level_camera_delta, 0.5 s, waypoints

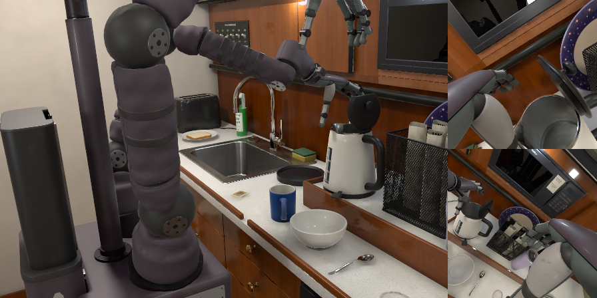R 215 56 925, 0 100 0, 90 0 43, 114, tips 15 -24 137, 21 109 141, 4 109 141, -13 110 136, -28 111 118. L 341 296 1267, 27 96 -2, -87 23 -44, 114, tips 15 40 128, 21 -125 131, 4 -125 131, -12 -126 126, -30 -126 108. Camera 526, -2 29 96, 100 6 0

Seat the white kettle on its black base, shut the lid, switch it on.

R500500500 L512553474t500500500i500500500m500500500r500500500l500499499
